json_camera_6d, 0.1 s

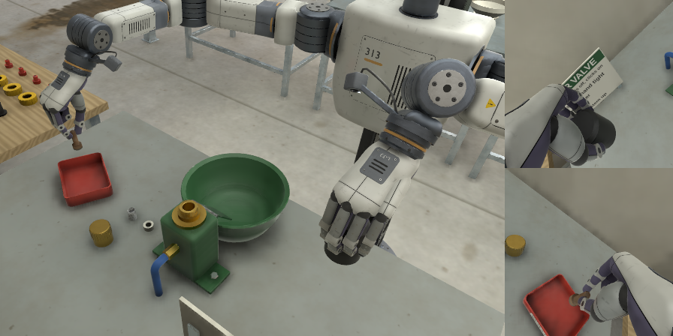R -413 -84 920, -4 76 65, -64 48 -60, 1, tips 15 35 124, 16 57 126, 7 45 63, -10 43 56, -22 42 51. L 133 87 574, -4 76 65, 72 -43 55, 47, tips 15 -13 125, 21 -75 125, 4 -76 126, -13 -68 122, -28 -70 110. Base. Camera 1508, 5 -76 -65
{"right": {"position": [-0.413, -0.084, 0.920], "rotation": [0.769, 0.441, -0.463, -0.638, 0.481, -0.602], "gripper": 0.001, "thumb": [0.015, 0.035, 0.124], "index": [0.016, 0.057, 0.126], "middle": [0.007, 0.045, 0.063], "ring": [-0.010, 0.043, 0.056], "little": [-0.022, 0.042, 0.051]}, "left": {"position": [0.133, 0.087, 0.574], "rotation": [-0.695, -0.493, 0.524, 0.718, -0.431, 0.547], "gripper": 0.047, "thumb": [0.015, -0.013, 0.125], "index": [0.021, -0.075, 0.125], "middle": [0.004, -0.076, 0.126], "ring": [-0.013, -0.068, 0.122], "little": [-0.028, -0.070, 0.110]}, "base": [0.000, 0.000, 0.000]}

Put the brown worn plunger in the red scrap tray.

{"right": {"position": [-0.423, -0.050, 0.957], "rotation": [0.723, 0.477, -0.500, -0.689, 0.447, -0.570], "gripper": 0.000, "thumb": [0.016, 0.047, 0.121], "index": [0.018, 0.045, 0.121], "middle": [0.007, 0.045, 0.063], "ring": [-0.010, 0.044, 0.055], "little": [-0.021, 0.042, 0.051]}, "left": {"position": [0.133, 0.087, 0.574], "rotation": [-0.695, -0.493, 0.524, 0.718, -0.431, 0.547], "gripper": 0.032, "thumb": [0.016, -0.039, 0.120], "index": [0.019, -0.061, 0.123], "middle": [0.005, -0.066, 0.123], "ring": [-0.012, -0.067, 0.121], "little": [-0.028, -0.070, 0.110]}, "base": [0.000, 0.000, 0.000]}
